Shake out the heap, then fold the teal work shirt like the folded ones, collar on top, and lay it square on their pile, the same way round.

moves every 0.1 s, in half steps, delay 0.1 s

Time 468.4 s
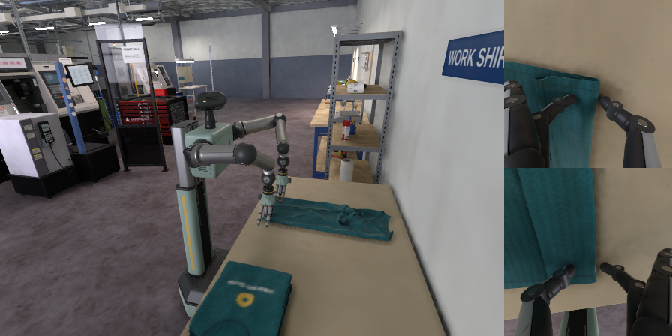C522 R513702569499600497463496407036t500472645i523601631m500526647r477602629e486590516 L539701628496599490535511593035t500528645i523401633m500474647r477397629e540594700

hold
hold
R498500499 L498500499
R498502499 L498502499
R498504499 L498504499
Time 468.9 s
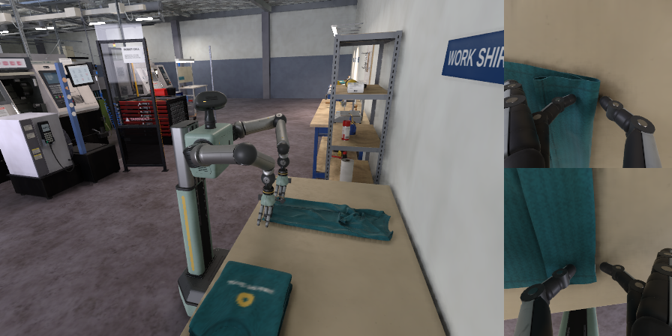C522 R513702569499600497463496407036t500472645i523601631m500526647r477602629e486590516 L539702628496599490535511593035t500528645i523401633m500474647r477397629e541594700

R498504499
R497504501 L497502501
R497502501 L497504501
R498502499 L498504499
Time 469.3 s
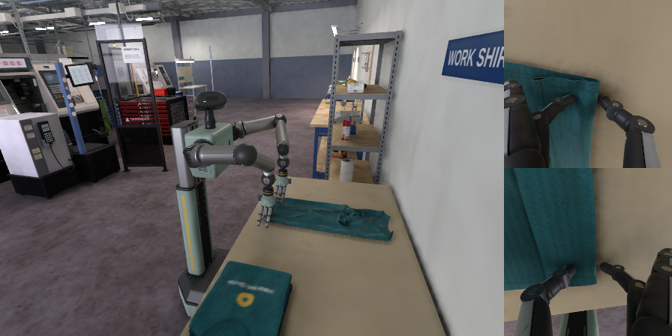C522 R513703569499600497463497407036t500472644i523601631m500526647r477602629e486591516 L539703628496599490535511593035t500528645i523401633m500474647r477397629e541594700

R498504499t500500501 L498504499
hold
Rt500501501i500502498m500498500 Lt500499501m500502500
R499502502 Lt500499500m500503499
Rt500506499i500501499m500490498r500498501 L497502497t500493499i500498498m500512497r500503502
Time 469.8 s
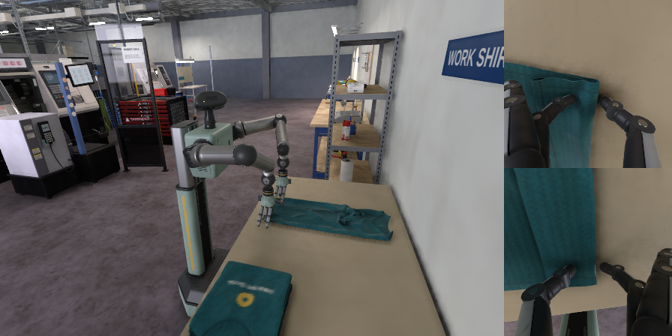C522 R513703569499600497463497407035t500473645i523601631m500526647r477602629e486591516 L539703628496599491535510593035t500527644i523401633m500474647r477397629e541595699

R499504502t500501500i500502498m500499500r500501500 Lt500483495i500501500m500526490r500505504
R499502502t500504500m500497500 L495502494t500480493i500504503m500528488r500506505
R499502502t500504501m500498501 Lt500473488i500504503m500534480r500506505
R499502502m500496500 L497500497t500477490i500503502m500526486r500506505
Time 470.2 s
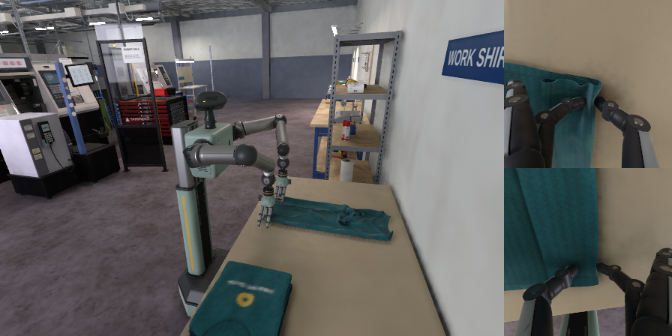C522 R513703570499600497463497407027t500476644i523600631m500521646r477602629e487591516 L539703627496599490535510593001t500514641i523407637m500495639r477402633e541595698

R499502502t500504500m500495500 Lt500481492i500502501m500523488r500507505
R499502502t500505500m500495500 L497500497t500480491m500525486r500507504
R499504502t500505500m500495500 L497502497t500478489i500499499m500527484r500507504
R499504502t500505500m500495500 L497502497t500476488m500528482r500507504
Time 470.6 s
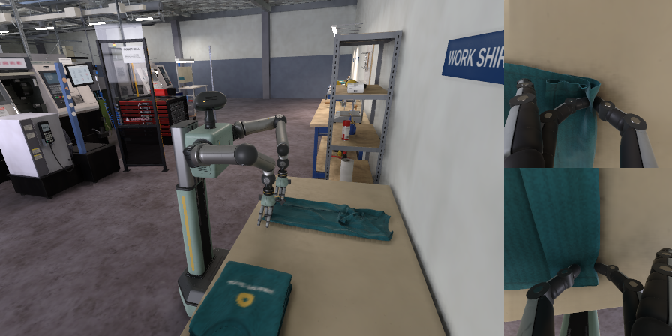C522 R513703571499600497463497407020t500480645i523600631m500517647r477602629e487591517 L538703627496599490535511593000t500513642i523413641m500496641r477409638e541595698

R497502501t500505500m500495500 L497500497t500475487i500497498m500530481r500507504
Rt500505500 L497502497m500530480r500507504
Rt500505500 Lt500475486m500531479r500506503
Rt500510496i500501499m500484493r500498502 Lr500505502
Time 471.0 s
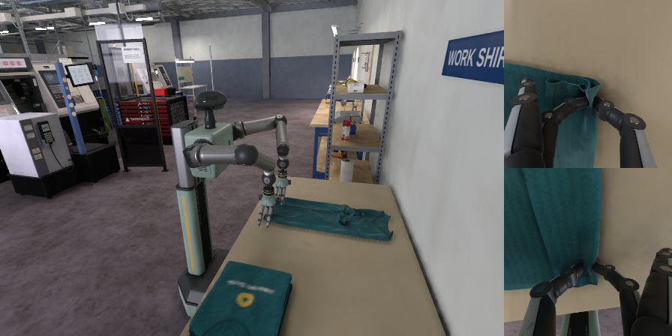C522 R513703571499600497463497407011t500484645i523600631m500513647r477602629e488591517 L538704626496599490535510593000t500513643i523415642m500496641r477418643e541595697

R498504499t500519491i500498502m500470484r500495504
Rt500525486i500495504m500463475r500494505
Rt500526484i500493505m500463472r500494505
Rt500527484i500493505m500462472r500494505
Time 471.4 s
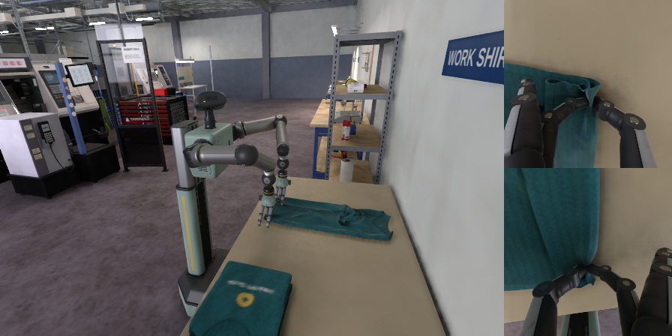C522 R513703571499600497463497407000t500488643i523598634m500506645r477599632e488591517 L538704626496599490535510593000t500513642i523415642m500496641r477422645e541595697

Ri500493505r500493505
R498502499i500493504r500493505
R498504499i500493504r500493504
Rr500493504 L498504499
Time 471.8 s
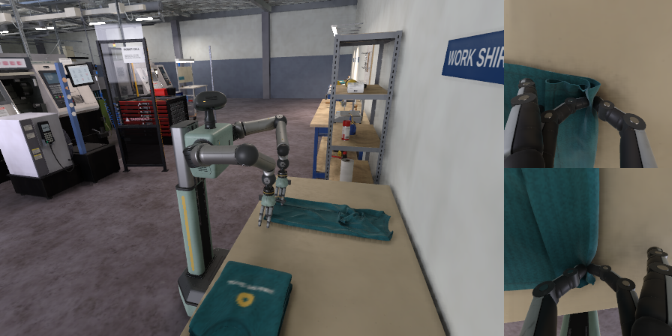C522 R513703571499600497463497407000t500489643i523588640m500506644r477590639e488592517 L538704626496599490535510593000t500513642i523415642m500496641r477422645e541595697

Ri500494503r500493504
R498502499r500493504
Ri500495502r500493504 L497502501
R498504499i500496502
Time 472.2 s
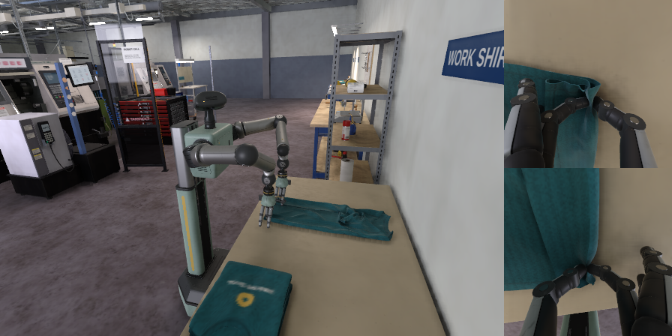C522 R513703571499600497463497407000t500489643i523582643m500506644r477583643e488592517 L538704626496599490535510593000t500513642i523414642m500496641r477422645e541595697

Rr500497501
Ri500498501
Rr500499500
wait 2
R493498502 L491498501
